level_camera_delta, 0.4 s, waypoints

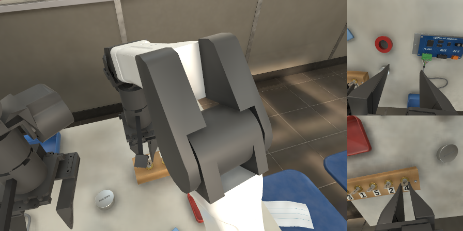R -73 431 311, 1 100 0, -95 0 -31, 17. L -226 385 138, 1 100 1, -98 1 -18, 75. Camera 492, -1 68 73, 100 2 0

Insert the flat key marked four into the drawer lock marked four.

R500503500500500500495 L500500500
